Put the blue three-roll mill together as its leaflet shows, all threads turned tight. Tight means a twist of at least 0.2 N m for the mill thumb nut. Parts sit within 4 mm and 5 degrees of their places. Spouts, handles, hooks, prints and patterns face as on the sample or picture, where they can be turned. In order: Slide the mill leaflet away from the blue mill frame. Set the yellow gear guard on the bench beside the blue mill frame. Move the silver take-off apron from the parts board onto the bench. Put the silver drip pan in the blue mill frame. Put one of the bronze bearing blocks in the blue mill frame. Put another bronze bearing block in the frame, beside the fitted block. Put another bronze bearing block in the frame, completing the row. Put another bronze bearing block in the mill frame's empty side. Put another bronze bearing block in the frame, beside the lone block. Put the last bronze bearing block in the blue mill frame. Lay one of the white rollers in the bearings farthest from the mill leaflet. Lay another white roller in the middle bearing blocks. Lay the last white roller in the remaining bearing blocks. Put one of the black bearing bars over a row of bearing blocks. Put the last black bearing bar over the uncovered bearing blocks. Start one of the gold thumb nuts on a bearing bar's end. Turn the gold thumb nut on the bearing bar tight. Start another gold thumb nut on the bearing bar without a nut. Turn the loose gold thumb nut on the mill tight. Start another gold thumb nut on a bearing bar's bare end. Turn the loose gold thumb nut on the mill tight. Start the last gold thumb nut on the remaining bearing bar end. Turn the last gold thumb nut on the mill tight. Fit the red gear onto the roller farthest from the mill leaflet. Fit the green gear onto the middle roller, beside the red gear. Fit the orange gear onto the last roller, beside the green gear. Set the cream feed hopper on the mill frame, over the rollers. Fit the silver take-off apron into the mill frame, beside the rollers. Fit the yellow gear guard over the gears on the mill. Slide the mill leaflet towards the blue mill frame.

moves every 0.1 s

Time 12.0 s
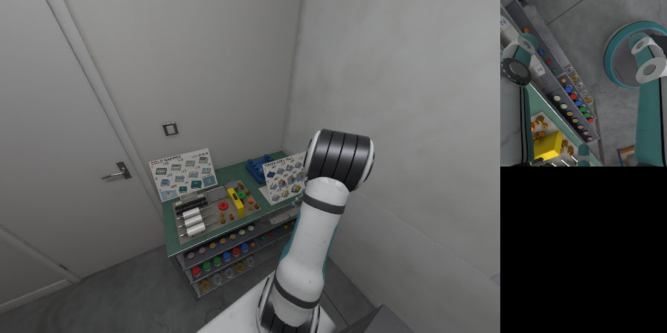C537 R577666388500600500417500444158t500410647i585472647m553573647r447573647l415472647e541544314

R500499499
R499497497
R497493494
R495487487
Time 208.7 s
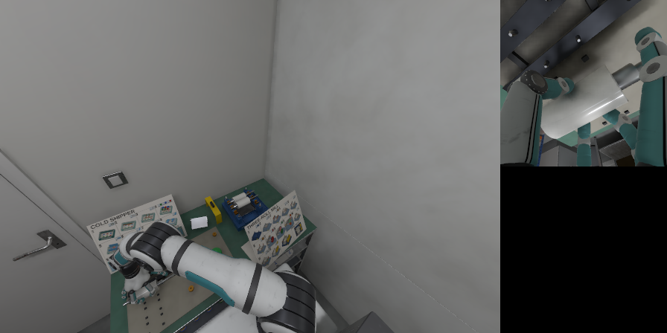C537 R378739319511598483555480419049t500468646i591471644m518527646r481527646l411471645e443608306

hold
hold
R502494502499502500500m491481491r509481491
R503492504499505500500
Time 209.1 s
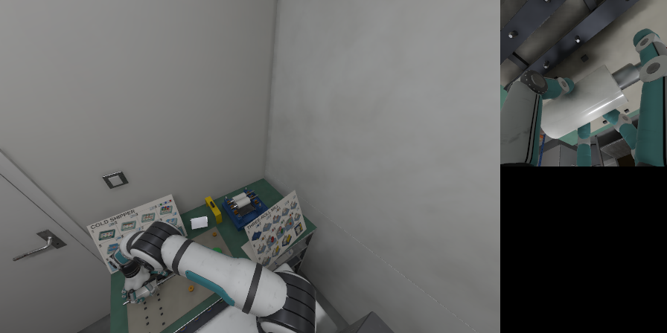C537 R379739319511598482553479418049t500467646i590471645m519527646r481527646l411471645e443608307

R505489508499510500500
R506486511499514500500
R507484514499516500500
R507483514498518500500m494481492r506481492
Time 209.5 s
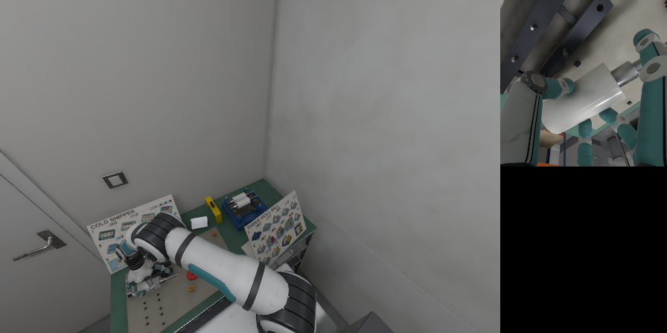C537 R381734324507597479534477409044t500468646i590471645m515525645r485525645l411471645e445603310

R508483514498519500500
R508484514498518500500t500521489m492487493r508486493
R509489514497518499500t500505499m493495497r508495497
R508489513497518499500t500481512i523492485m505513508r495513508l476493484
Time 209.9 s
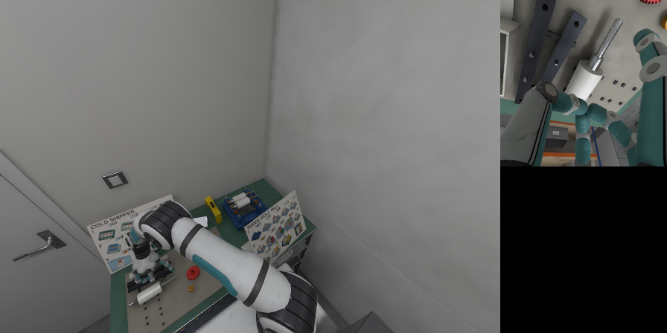C537 R383728331501596474506474404003t500494635i590471644m507508637r493508638l410471645e449597315

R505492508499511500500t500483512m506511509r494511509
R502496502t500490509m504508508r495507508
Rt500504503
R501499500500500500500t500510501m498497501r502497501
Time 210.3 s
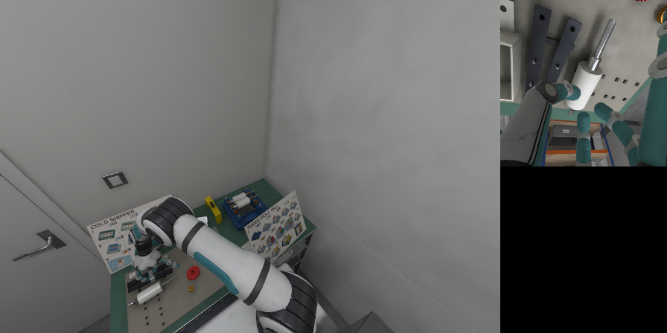C537 R383727332499596473500473404026t500482647i612463630m513518647r487518647l388464629e450595316

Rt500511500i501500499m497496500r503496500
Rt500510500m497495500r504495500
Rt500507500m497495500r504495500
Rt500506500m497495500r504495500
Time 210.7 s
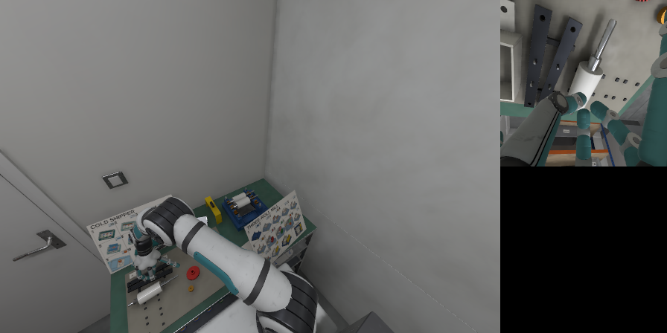C537 R383727332499596473500473404010t500493647i612463629m510513647r491513647l387464629e450595316

Rm497495499r504495499
R501499499500499500500t500493499m499498499r501499499
R501501497501497501500t500488500m502503500r498503500
R500504494502494502500t500483501m504506500r495507500
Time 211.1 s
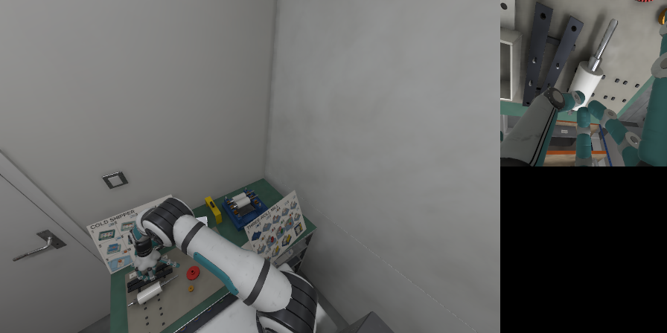C537 R383727331499597474504474403012t500486647i613463629m509512646r492511647l387464629e450595316

R499508491504489502500t500487500m506509500r494509500
R497512489505485502500t500489499m507510500r493510500
R496513487506483503500t500490499m507510500r493510500
R497514486506483503500t500489500m507510500r492510500
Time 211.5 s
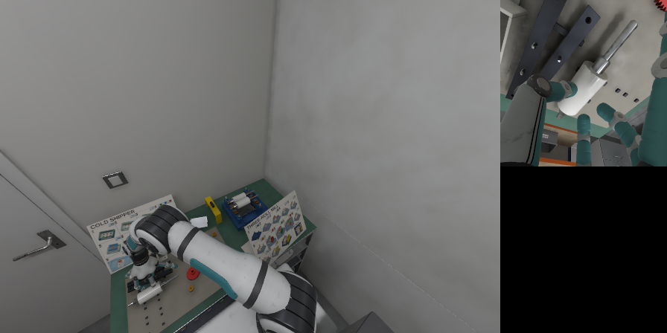C537 R381733327501598482527482405039t500472646i613463629m516522646r484522646l387464629e448598312

R498514486506483502500t500488500m507510500r493510500
R497514486507483502500t500490500m506508500r494508500
R497513487507484502500t500494500
R498510489506486501500
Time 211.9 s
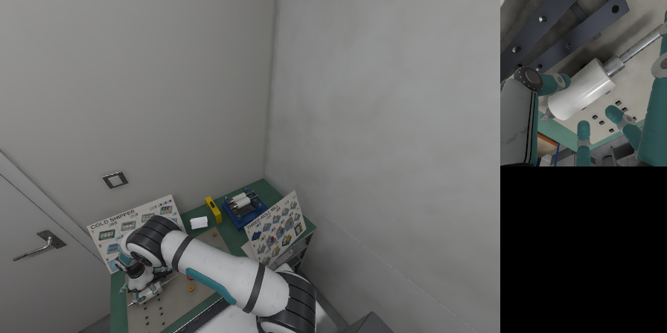C537 R380740321502600492550492414061t500461647i613463629m523531646r478531646l387464629e444601306

R499507493504491500500
R500503496502495500500
R501500498
R501499499
hold
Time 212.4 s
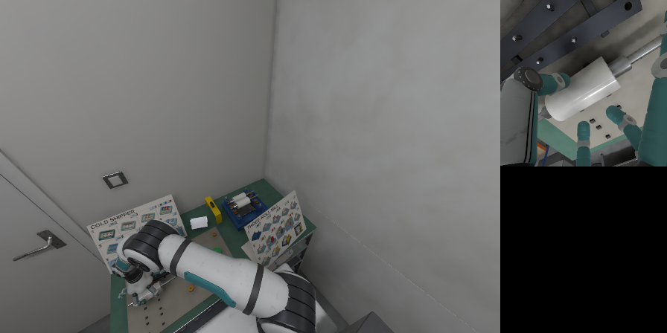C537 R379742320502600495556494417062t500460647i613463629m523532646r477532646l387464629e443602304

hold
R501501500500500501500
R502504500
R502509500
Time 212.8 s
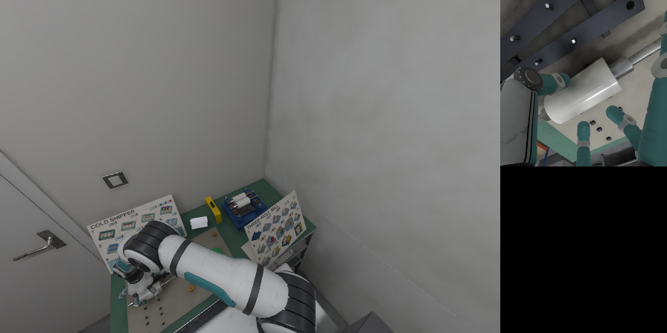C537 R379743320501600495556495417062t500460647i613463629m523532646r477532646l387464629e443603304

R501512500
R502513500
R501510500
R501507499
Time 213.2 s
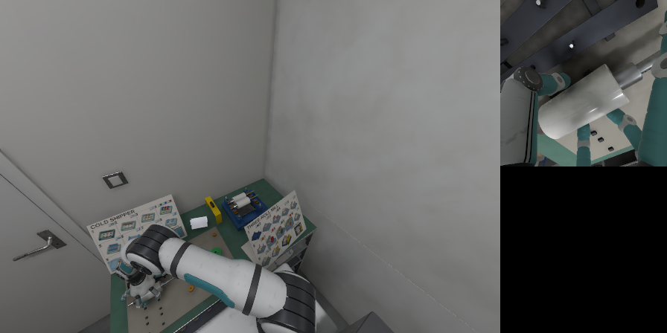C537 R379749320502600494556494417062t500460647i613463629m523532646r477532646l387464629e442608304

R501502499
R501500500
hold
R502499500
Rt500502500m499499500r501499500
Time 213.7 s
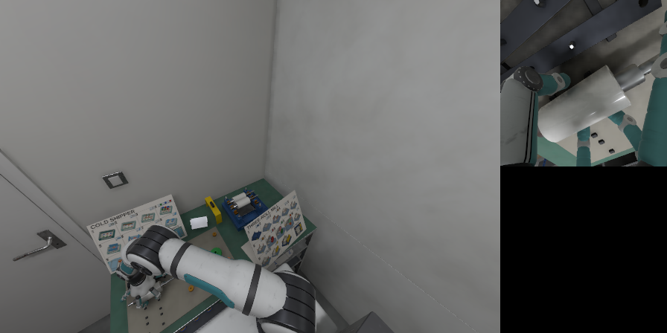C537 R379750320501600495556495417062t500460647i613463629m523532646r477532646l387464629e442609304

Rt500505500m497497500r503496500
Rt500505500
Rt500505500m498497500r503496500
Rt500505500m498496500r501499500
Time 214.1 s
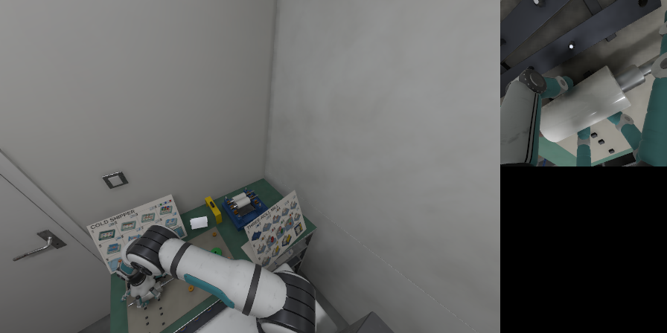C537 R379750320501600495556495417054t500466647i613463629m521529646r479529647l387464629e442609304

Rt500501500m498496500r499500500
Rt500504498m498497499r502496498
Rt500514494i496501504m493491496r508488495l504501504
Rt500523489i494502505m489484492r513482491l506502505
Rt500526487i494502505m487482490r514480490
